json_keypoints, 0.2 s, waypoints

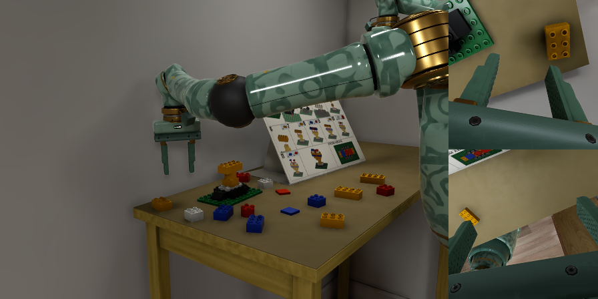R 543 -361 1134, 0 0 -100, 0 -100 0, 110. L 601 399 894, -1 -1 -100, 39 92 -1, 51. Base. Camera -269 876 1134, 80 -57 -19, -58 -81 -2
{"right": {"points": [543.2, -361.2, 1254.4, 543.1, -296.1, 1134.5, 543.0, -426.1, 1134.4]}, "left": {"points": [601.7, 400.0, 1014.2, 614.7, 432.2, 893.9, 586.8, 366.5, 894.5]}, "base": [0.0, 0.0, 0.000]}

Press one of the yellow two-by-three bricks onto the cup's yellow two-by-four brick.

{"right": {"points": [543.0, -361.4, 1254.3, 542.9, -296.3, 1134.4, 542.9, -426.3, 1134.3]}, "left": {"points": [607.0, 424.2, 1001.6, 615.8, 458.7, 881.6, 599.2, 389.4, 881.6]}, "base": [0.1, -0.1, 0.000]}
